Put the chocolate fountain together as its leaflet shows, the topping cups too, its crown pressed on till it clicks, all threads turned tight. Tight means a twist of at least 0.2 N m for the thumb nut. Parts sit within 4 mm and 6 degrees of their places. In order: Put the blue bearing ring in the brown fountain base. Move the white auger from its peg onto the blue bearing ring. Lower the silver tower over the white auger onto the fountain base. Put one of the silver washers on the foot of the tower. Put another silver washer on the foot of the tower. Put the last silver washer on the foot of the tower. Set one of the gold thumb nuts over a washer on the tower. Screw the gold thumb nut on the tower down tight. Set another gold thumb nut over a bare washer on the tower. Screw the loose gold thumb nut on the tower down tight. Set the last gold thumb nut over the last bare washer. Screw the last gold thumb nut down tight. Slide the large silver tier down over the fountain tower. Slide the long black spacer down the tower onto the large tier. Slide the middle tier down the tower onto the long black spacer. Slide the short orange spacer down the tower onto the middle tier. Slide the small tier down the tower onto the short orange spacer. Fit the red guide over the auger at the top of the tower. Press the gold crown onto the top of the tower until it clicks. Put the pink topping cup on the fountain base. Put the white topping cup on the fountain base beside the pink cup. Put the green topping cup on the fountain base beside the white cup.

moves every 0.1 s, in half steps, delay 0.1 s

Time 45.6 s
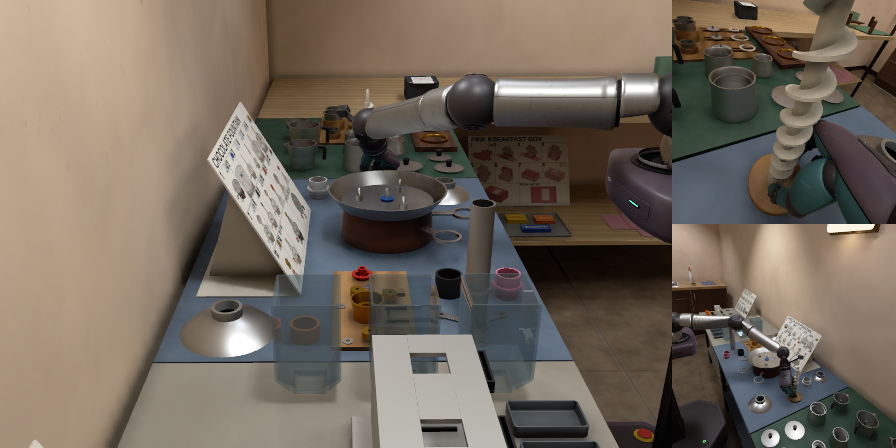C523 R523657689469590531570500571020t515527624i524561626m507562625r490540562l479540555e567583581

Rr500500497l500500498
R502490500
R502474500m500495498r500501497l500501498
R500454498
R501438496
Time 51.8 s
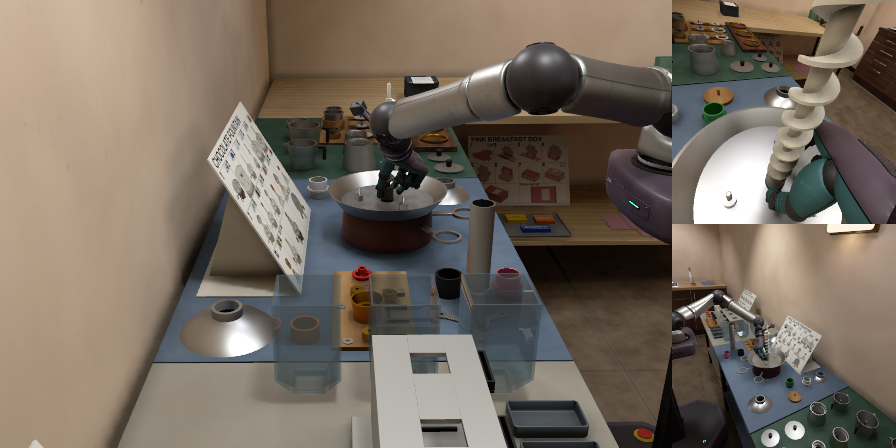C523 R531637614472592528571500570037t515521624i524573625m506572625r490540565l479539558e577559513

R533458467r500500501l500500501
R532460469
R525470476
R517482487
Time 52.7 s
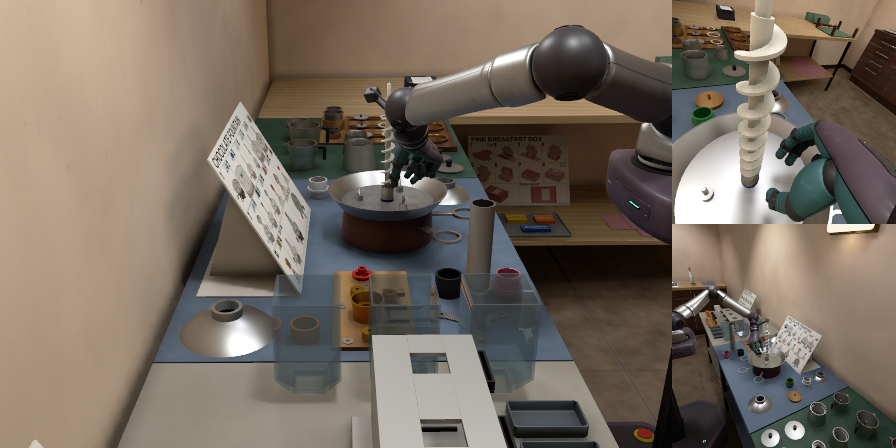C523 R537629607472592528571500570037t515521624i524573625m506573625r490540566l479539560e584552505

R521472433495492495500m500513500
R530462408492490490500t500491500
R535452389490488488500
R537446379488488486500m500501500
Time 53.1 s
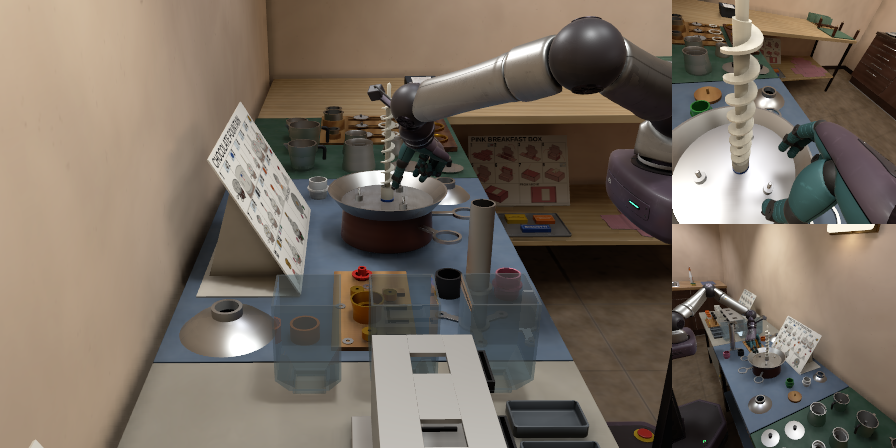C523 R540626599473593525569500573063t515508624i524586625m506586625r490540566l479539560e590548501

R536442374486486485500
R536440374486486485500
R536438374486486485500
R536438374488486486500
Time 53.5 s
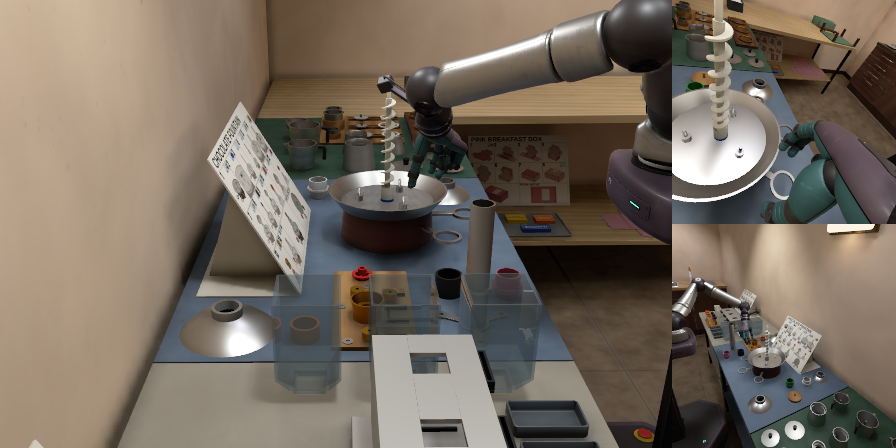C523 R546616576479596516562500578065t515507624i524586625m506587625r490540566l479539560e609536492

R535436376489486484500
R534438374489486484500
R534436376489486484500
R534438374489486484500e575470492
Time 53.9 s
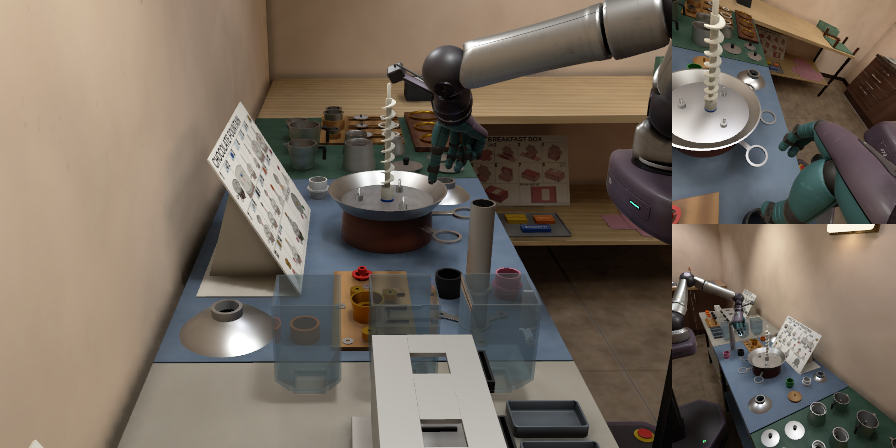C523 R552607556487599509556500583065t515507624i524586625m506587625r490540566l479539560e623529489

R534438372489486484500
R532442372491488484500
R530454382490488486500
R528468395492490488500
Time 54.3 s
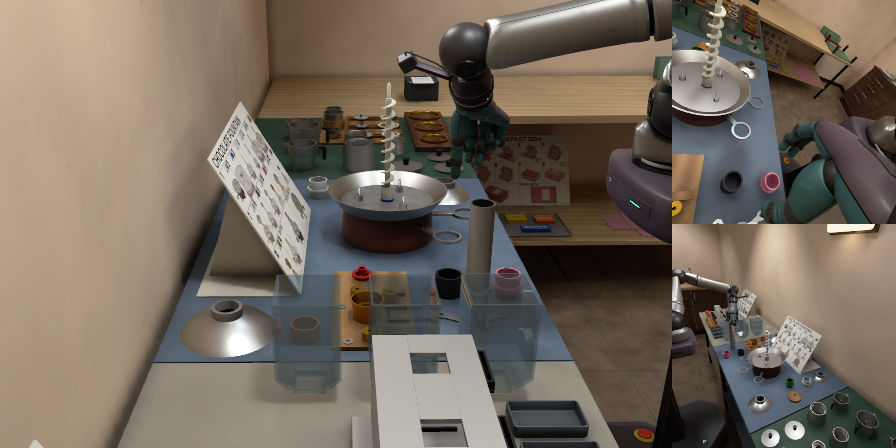C523 R558597535495600504550500587065t515507624i524586625m506587625r490540566l479539560e634525489

R521492422494492491500
R514514450
R507536475
R504544491498498498500
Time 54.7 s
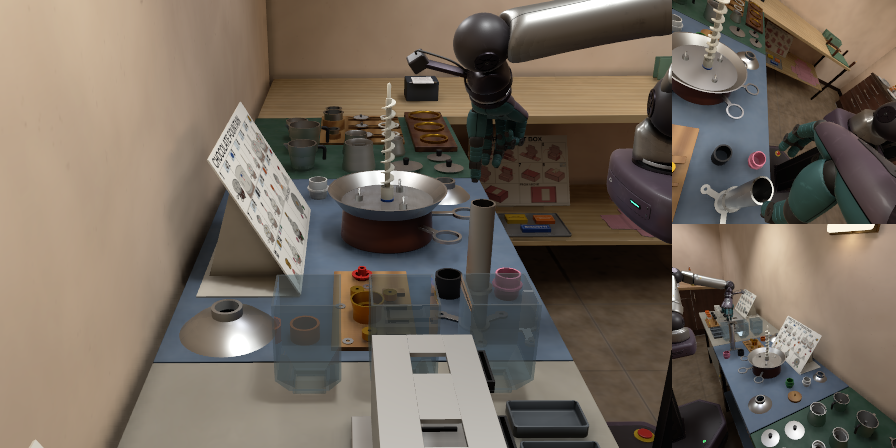C523 R561596522499600501546500589065t515507624i524586625m506587625r490540566l479539560e637526488

R502534498
hold
hold
R502502502
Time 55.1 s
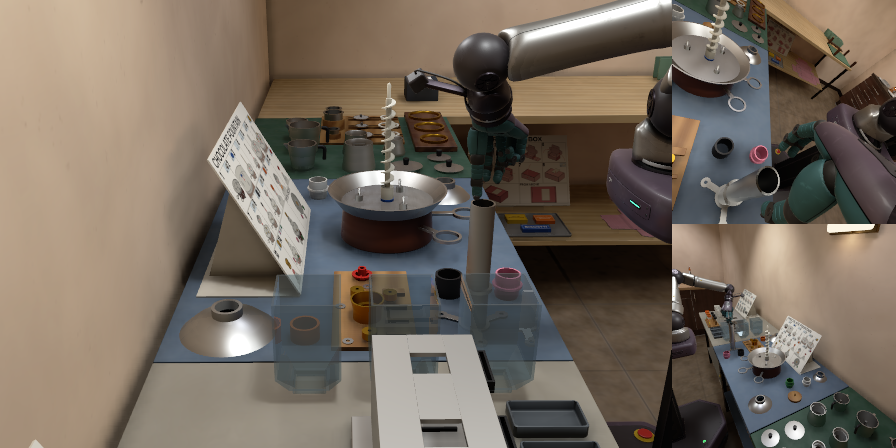C523 R561601522500600500546500589065t515507624i524586625m506587625r490540566l479539560e636527487

hold
hold
R500506500500506502500t500505500i500494500m500495500
R500516500500510502500
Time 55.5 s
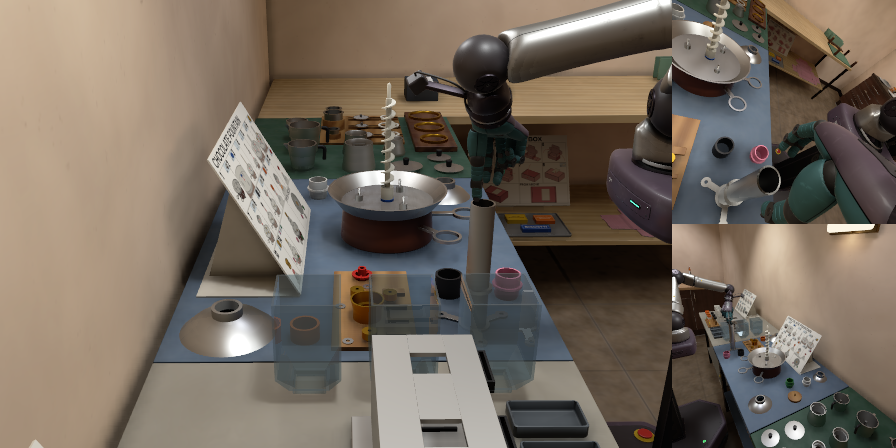C523 R561602522500600500546500589065t515507624i524586625m506587625r490540566l479539560e636527487

R500528500500510500500i500494500m500495500
R500538500500508500500t500504500i500495500m500495500
R500542500t500504500i500495500m500495500
R502542500t500504500i500495500m500495500
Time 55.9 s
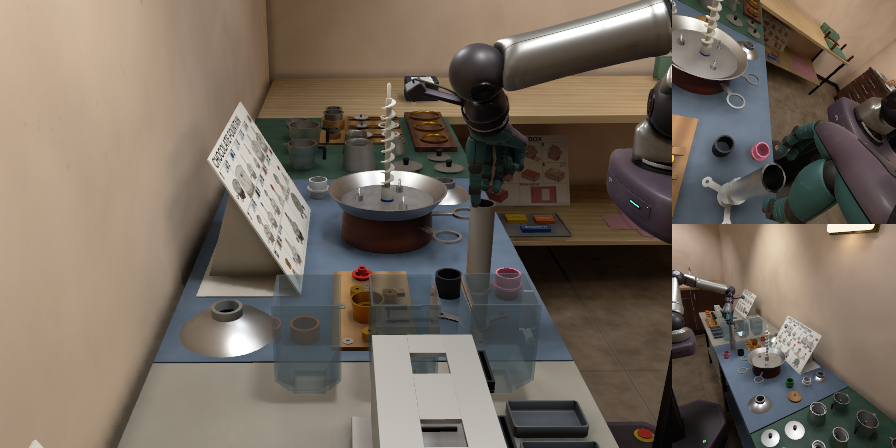C523 R561605521500600500550500587054t515512624i524579625m506581625r490540566l479539560e634529486

R502534502t500504500i500495500m500495500
R504524503t500504500i500495500m500495500
Rt500504500i500496500m500495500
Rt500504500i500496500m500495500
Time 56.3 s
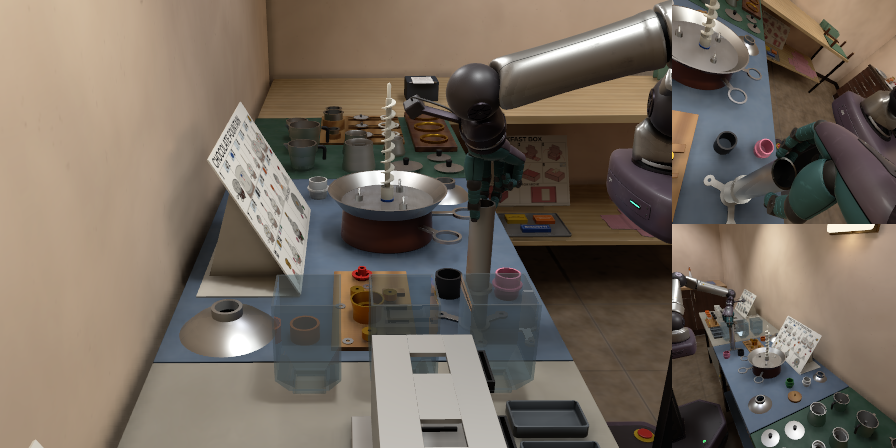C523 R561611521500600501551500586042t515517624i524573625m506574625r490540566l479539560e632532484

Rt500505500i500496500m500495500
R502500500t500505500i500496500m500494500
Rt500501500i499500500m500499500
Rt500512498i499495499m500495498r500500499l500500499
Rt501523493i498490497m500489495r500500497l501500497
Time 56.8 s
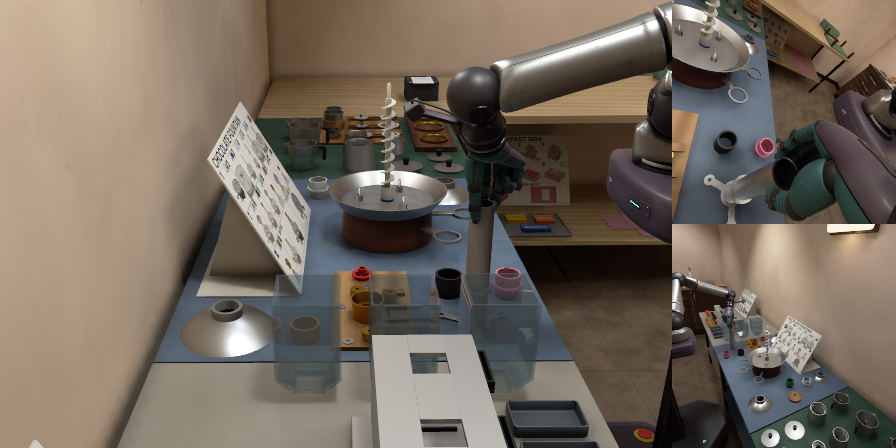C523 R561612521500600500551500586034t515521625i524570625m506570626r490540566l478539559e632532484

Rt502531490i498484496m500484494
R502498502r500500497l501501497
Rt502530490i498483495m499483493r500500497l501501497
Rm499483494
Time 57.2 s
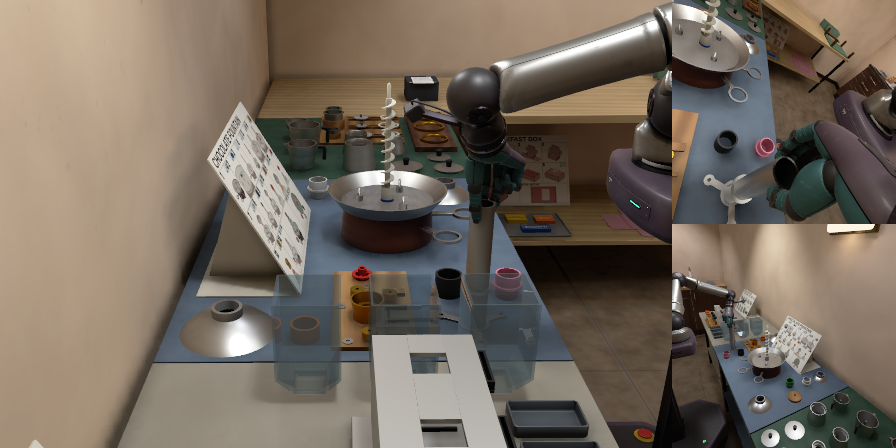C523 R561612521500600500551500586031t515523624i524569625m507569625r490540562l479539556e632532484

Rm499484494r500500497l500500498
R502488502r500501497l500500498
R502472502
R498450510t503531490r500501498l500501498
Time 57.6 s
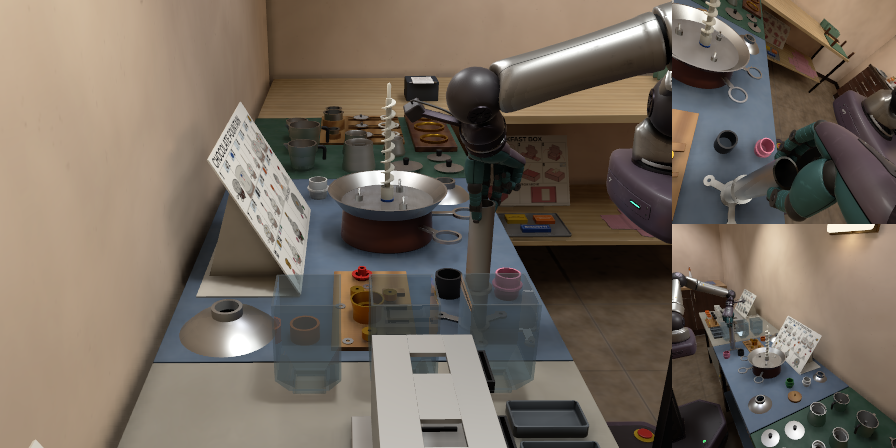C523 R561612521500600500551500586031t515523624i524568625m506568625r490541559l479540553e632532484

R494434523498496500500
R485422548500494500500
R473416578500490500500r500501499l500501499
R464416603500486500500
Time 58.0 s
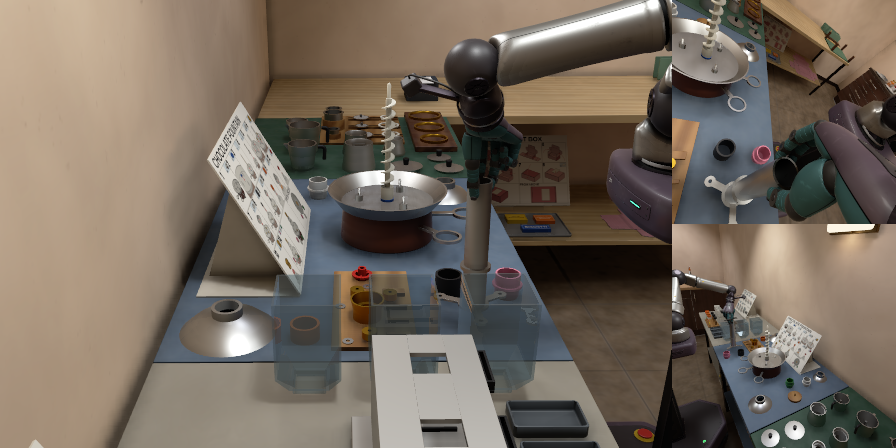C523 R558600526500600500548500588031t515523624i524568625m506568625r490541557l478541552e632526488

R457418620500482500500e468464543
R456420626500480500500r499501499
R457422630500480500500
R459424631502480500500
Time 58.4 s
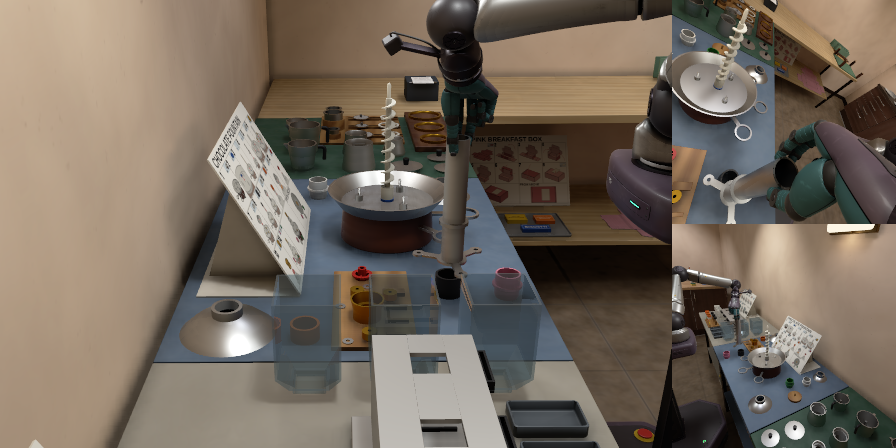C523 R552589543500600500540500592031t515523624i524568625m506568625r490542556l478542551e628522494

R461426633502478502500
R463426633502478502500
R463426633500476502500
R465426634500476500500
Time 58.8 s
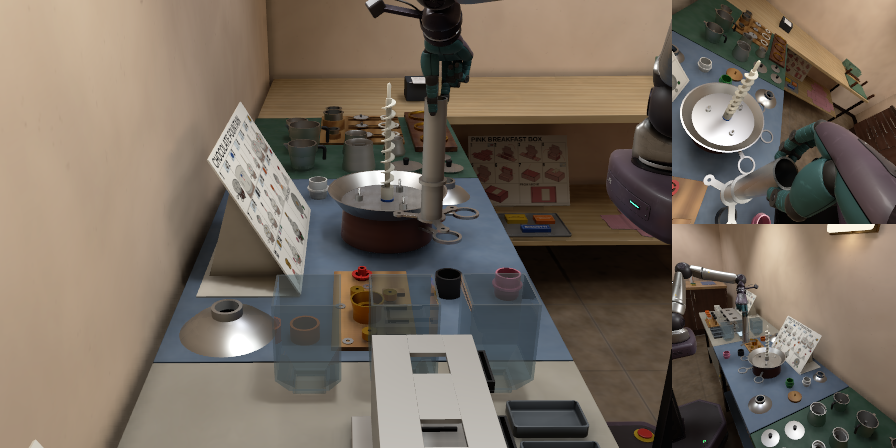C523 R545578563500600500529500596031t515523624i524568625m506568625r490543556l478542551e622516503

R465428632500476500500
R470438618502480500500
R478450598502484502500
R483466566502488502500
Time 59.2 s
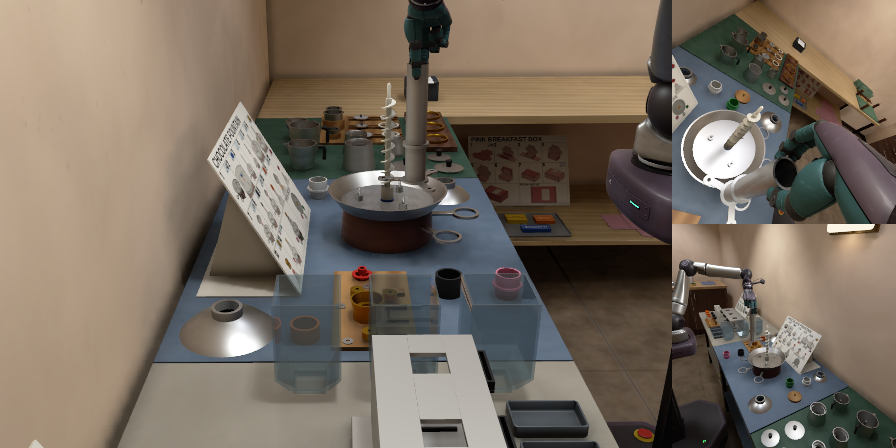C523 R539566585501600500516500599031t515523624i524568625m506568625r490543556l478542551e615510515

R493480537
hold
hold
hold
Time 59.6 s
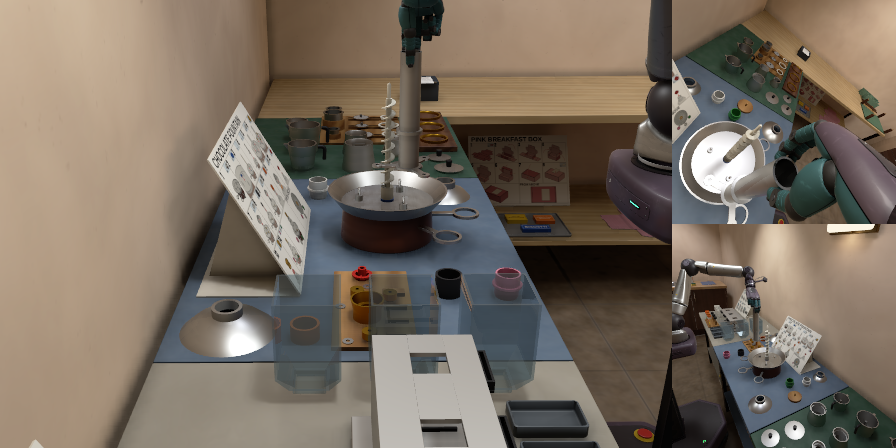C523 R537564589500600500513500599031t515523624i524568625m506568625r490543556l478542551e614509518

R504496503
R504490503e496494497
R504480503e496484497
R502464502e496468497
